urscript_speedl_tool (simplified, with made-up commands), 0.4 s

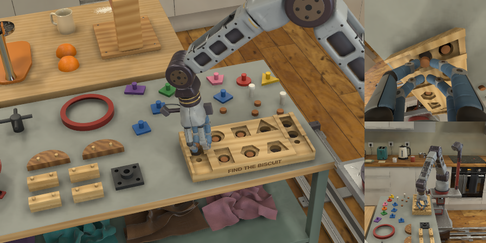R 4 1064 1232, 17 99 -3, 15 0 99, 17, tips 18 -17 147, 18 16 147, -18 9 144, -18 -9 144. Base. Camera 1126, -3 62 78, 100 5 0

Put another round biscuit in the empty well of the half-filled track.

speedl(in_tool([0.004, 0.003, 0.027, 0.00, 0.00, 0.00]), a=5)
rq_move(251)
set_thumb([0.000, 0.000, 0.000])
set_index([0.000, 0.000, 0.000])
set_middle([0.000, 0.000, 0.000])
set_ring([0.000, 0.000, 0.000])
set_base([0.000, 0.000, 0.000])
